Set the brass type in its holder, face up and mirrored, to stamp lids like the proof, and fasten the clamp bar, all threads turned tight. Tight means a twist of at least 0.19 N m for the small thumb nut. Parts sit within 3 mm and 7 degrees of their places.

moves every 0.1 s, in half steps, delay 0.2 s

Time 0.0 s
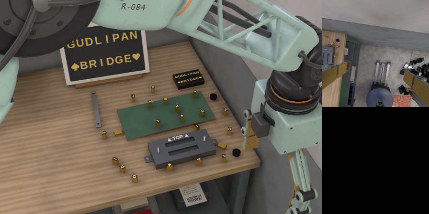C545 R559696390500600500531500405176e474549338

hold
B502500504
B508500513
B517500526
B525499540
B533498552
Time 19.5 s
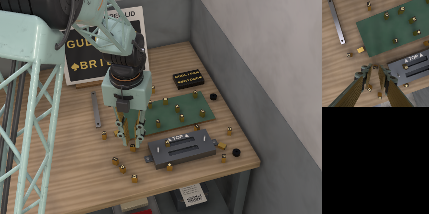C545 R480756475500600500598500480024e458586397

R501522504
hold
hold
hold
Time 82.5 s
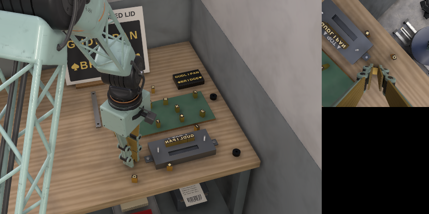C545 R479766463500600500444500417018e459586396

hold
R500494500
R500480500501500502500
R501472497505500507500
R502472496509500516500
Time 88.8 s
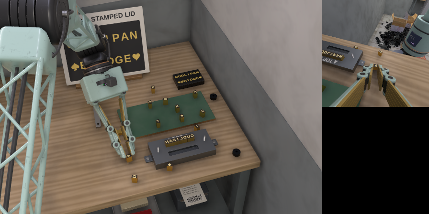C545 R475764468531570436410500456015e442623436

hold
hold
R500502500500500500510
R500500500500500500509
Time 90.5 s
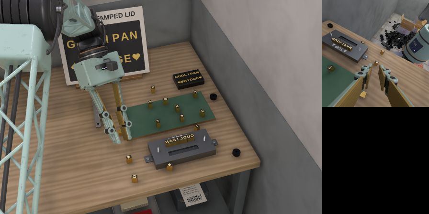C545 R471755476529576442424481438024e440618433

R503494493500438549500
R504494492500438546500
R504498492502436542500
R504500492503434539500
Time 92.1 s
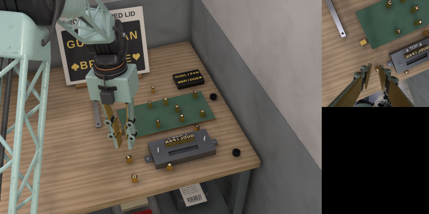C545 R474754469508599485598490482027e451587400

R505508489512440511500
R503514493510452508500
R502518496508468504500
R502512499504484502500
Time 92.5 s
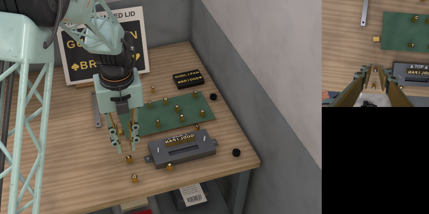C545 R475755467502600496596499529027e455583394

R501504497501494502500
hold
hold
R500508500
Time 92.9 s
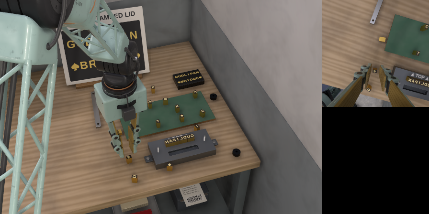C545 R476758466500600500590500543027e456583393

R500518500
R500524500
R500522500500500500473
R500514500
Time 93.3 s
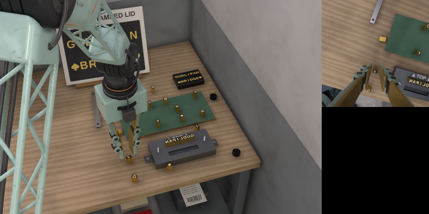C545 R476760466500600500590500543027e457583394

hold
hold
hold
hold
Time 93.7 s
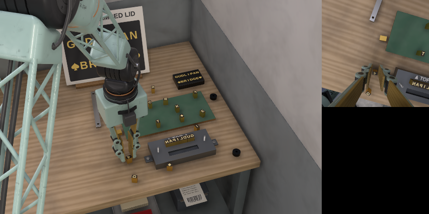C545 R476763466500600500590500543016e457585396

R500496500
R500484500
R503468501500502500500
R516446501500520500500
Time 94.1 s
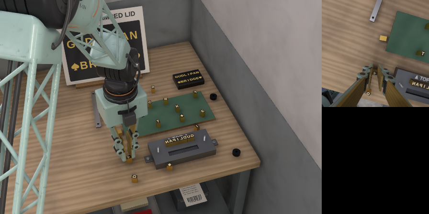C545 R476763466500600500590500543015e457585396

R533434502500544500500
R550452502500568500500
R562482501498584501500
R568500504497590499500
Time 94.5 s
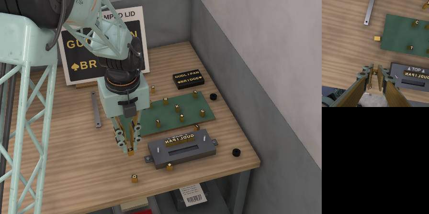C545 R479752466500600501596500528015e457580389

R569502501499590498500
R567502502501590497500
R567500502501590497500
R566500504501588497500
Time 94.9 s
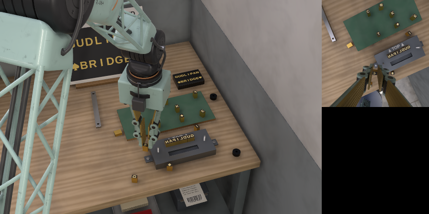C545 R493750466499600500593501464015e465582389

R564504502501586497500
R552508501501570497500
R534510501501546497500
R514508500501524497500
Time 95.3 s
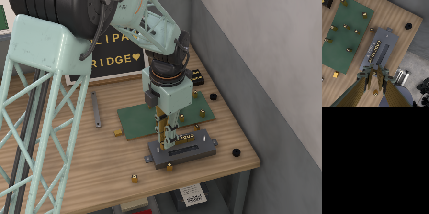C545 R507750467499600500551501414015e472584389

R504504499
R500500500499500498500
hold
hold
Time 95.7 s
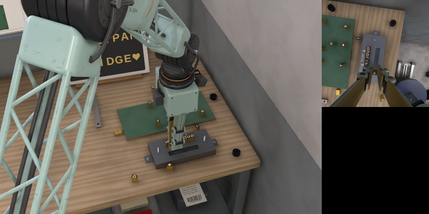C545 R512752467500600500530500405015e475585390

R500504500503500501500
R500510500
R499516498503500501500
R499522498
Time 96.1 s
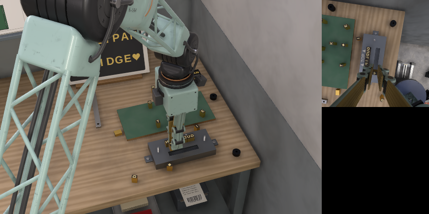C545 R512752467500600500530500405015e475585390

R500522500
R500518500
R497512499
R496508498
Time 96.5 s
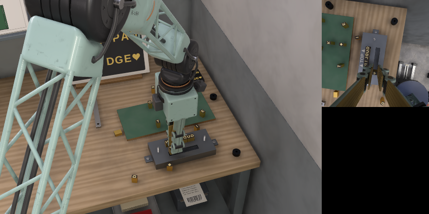C545 R512756467500600502530502405015e476587392

R498506497
R499506498
hold
hold
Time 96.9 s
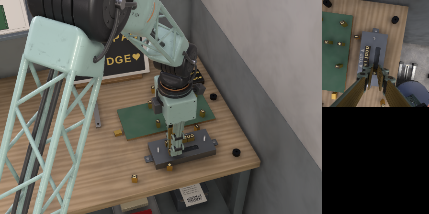C545 R511758467500600502530502405015e476587393

hold
R499502498501500502510
R499502498501500502506
hold
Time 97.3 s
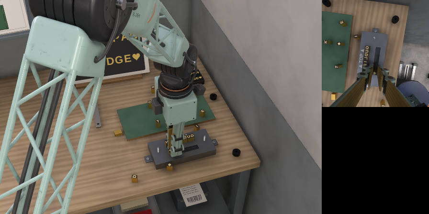C545 R511759467500600502530502405015e476588393

hold
R500496500
R501484502
R505472507500498500505
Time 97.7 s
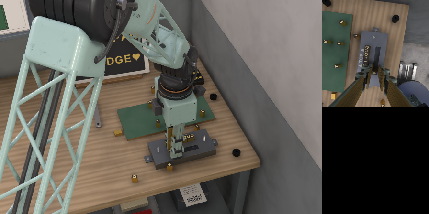C545 R511759466500600502530502405021e476588393

R518472534497488499500
R533480562497478499500
R543492584497472499500
R550496590500470500500
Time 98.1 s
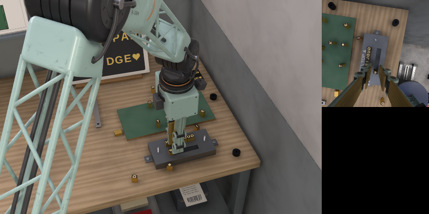C545 R513754469500600502533502406026e476587392

R551504596502468499500
R550504594501468497500
R547504589501468497500
R544508581503472498500
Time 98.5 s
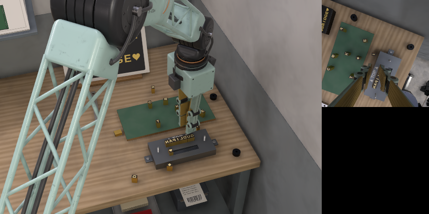C545 R523753488499600500553500415026e482598403

R531512559503480498500
R518516536503488498500
R507510517
R503504505
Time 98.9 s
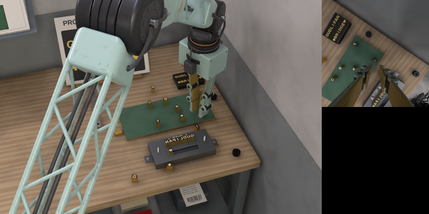C545 R532754504499600498569499428026e487611414

hold
hold
R500510500
R500520500
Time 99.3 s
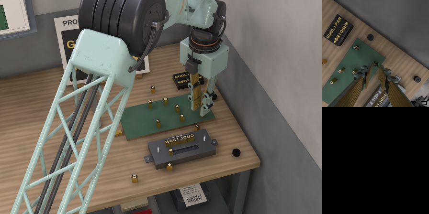C545 R533755506500600499571499429026e487612415

R500526500
R500522500500500500474
R500512500
hold
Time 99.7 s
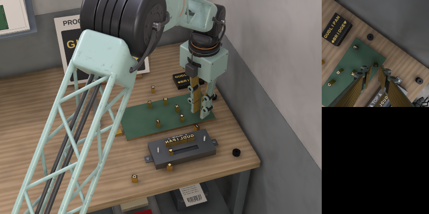C545 R533759506500600499571500429026e488613416

hold
hold
hold
R500498500
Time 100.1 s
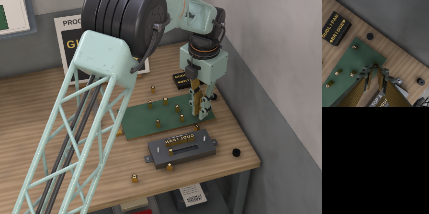C545 R533760506500600499571500429015e488614417

R500484500
R501466497500494500500
R493450483500466500500
R485450467500436500500
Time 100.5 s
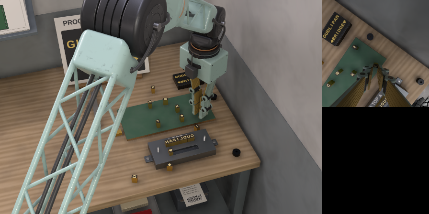C545 R533758506500600500571500430015e488613416

R480466460500424500500
R482488459498422501500
R483500461497422502500
R482500459497420502500
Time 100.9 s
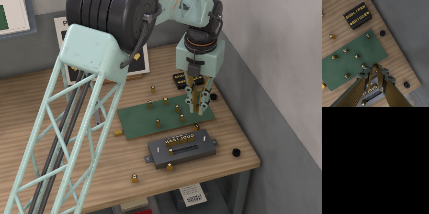C545 R529750499501600501595499469015e485604409

R480498460498420501500
R482498459498420501500
R482500459497422499500
R483500461498422501500
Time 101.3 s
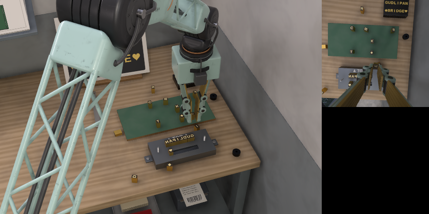C545 R525750491500600501596500528015e482599404

R480500460498420501500
R482500459498420501500
R482498459498422501500
R483500461498422501500
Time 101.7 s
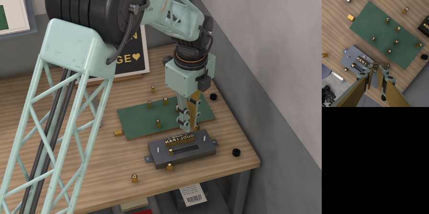C545 R521750482500600501563499578015e480594399

R481500462498420501500
R480502460497420499500
R483504461497424499500
R487508470498442501500
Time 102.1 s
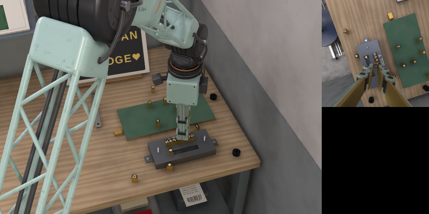C545 R517750474500600500508500600015e478589394

R492508481498464501500
R497508492498484501500
R499502498
hold
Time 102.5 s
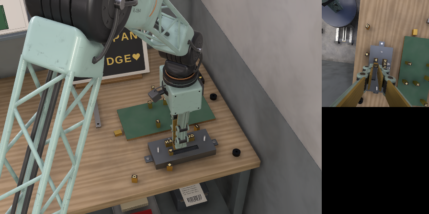C545 R515752468500600500471500596015e476586391

hold
R500504500
R500510500
R500518500
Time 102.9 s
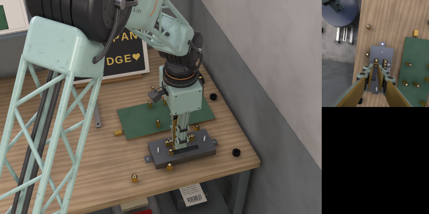C545 R515752468500600500470500595015e476586391

R500522500
R500520500
R498516501
R497512499
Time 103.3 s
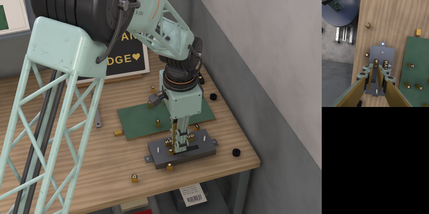C545 R515756468500600499470501595015e477588393

R496508498
R498506497
R499508498
hold
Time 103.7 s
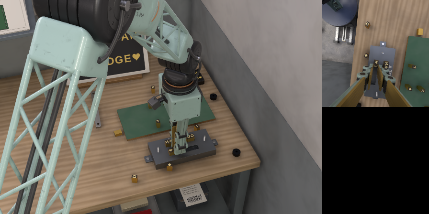C545 R514758468500600500470500596015e477589394

hold
hold
R499502498500500500510
R500502500500500500506
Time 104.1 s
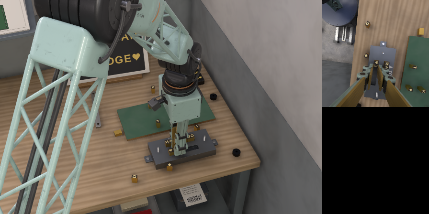C545 R514759468500600500470500595015e478589395

hold
R500500500
R500490500
R497474502
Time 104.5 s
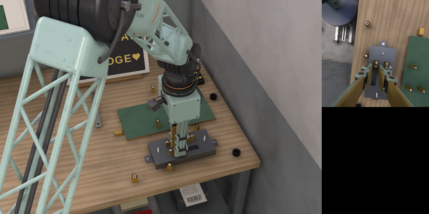C545 R514759468501600500470500595021e477589395

R475468510500500500505
R438474523
R410486538502498496500
R400494542505498487500
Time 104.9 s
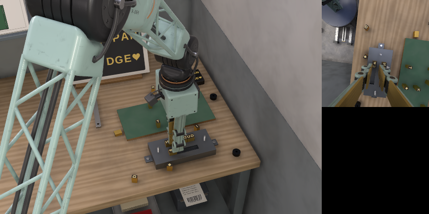C545 R511754469500600500470500596026e475587393

R411498537508498480500
R428498530511496473500
R447498522512496472500
R455498519512496475500
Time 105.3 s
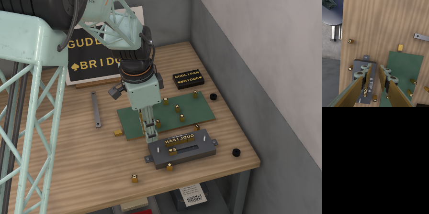C545 R491753477512599504469500595026e460585395

R463500516511496478500
R463500516509496477500
R463498516509498477500
R461500517510498476500
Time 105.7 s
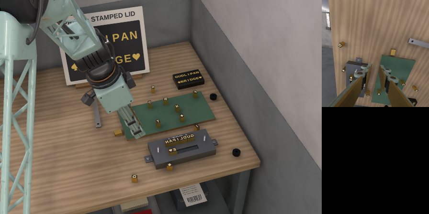C545 R482753481531594513466499594026e447583395

R460500516511498473500
R453500520510496469500
R448506523511496466500
R447518522512496465500
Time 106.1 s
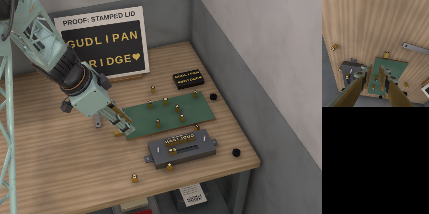C545 R473752485547586520464499593026e435584398

R458528519510498472500
R475534513508498483500
R492528506
R498514501501500497500
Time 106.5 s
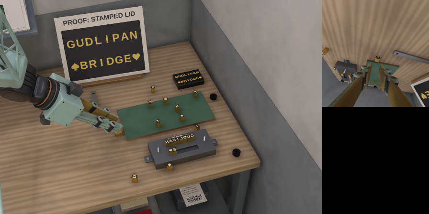C545 R463757490564572526462500592026e418592408

hold
hold
hold
hold
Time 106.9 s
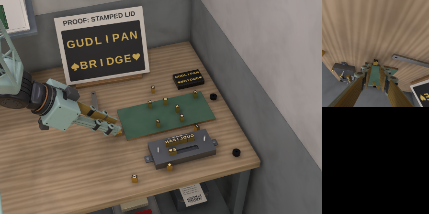C545 R462759490566570527462500592026e415596412

R502510499
R502520499
R500526500
R499524498
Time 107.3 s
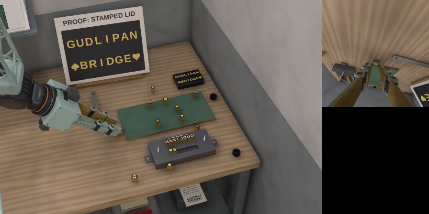C545 R463761490566571527462500592026e415596412

R500514500
R500506500501498502474
hold
R499500498500500500500
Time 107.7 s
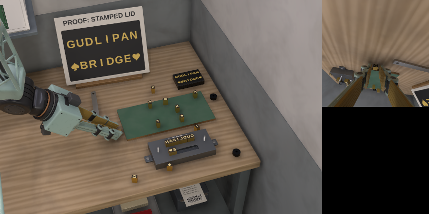C545 R463765490566570527462500592026e415599415

R500500500
R500496500
R500482500
R502466499499500503500
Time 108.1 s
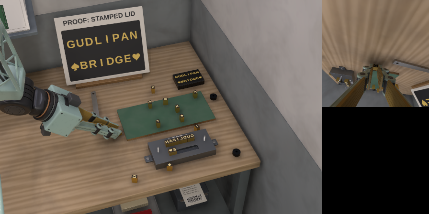C545 R463765490565570527461500592015e415599415

R510450500500502517500
R518444505500506532500
R523456506501508540500
R525476507501506543500
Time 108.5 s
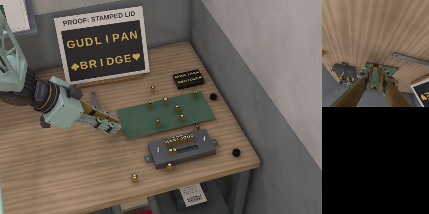C545 R464757490561575527463497593015e418594409

R523490506500506539500
R521494505501506533500
R517498508502506530500
R516500506501504526500
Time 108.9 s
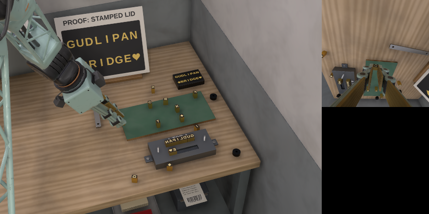C545 R468752491539589524470488595015e433584399

R513500505500504524500
R512498504499504523500
R514500503498504521500
R514502503499504520500
